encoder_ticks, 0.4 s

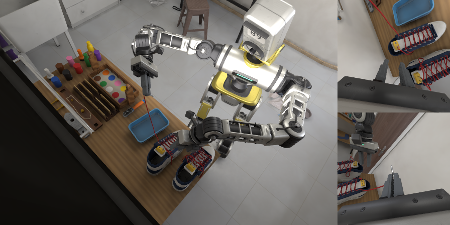R joints 35 83 0 115 107 -47 -62, 466 -297 1226, 80 56 -22, 47 -35 81, 3. L joints 103 2 -86 64 98 -70 -80, 540 -119 1065, 26 -42 -87, -52 69 -49, 28. Torso joints 373. Base. Camera 824 -43 1859, -45 -20 -87, -49 87 5
2443,2994,2048,3358,3266,1514,1348,3,3219,2072,1068,2776,3158,1254,1132,28,373,0,0,2048

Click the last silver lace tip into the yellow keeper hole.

2489,2980,2047,3333,3290,1495,1325,0,3219,2073,1067,2780,3155,1256,1137,28,373,0,0,2048
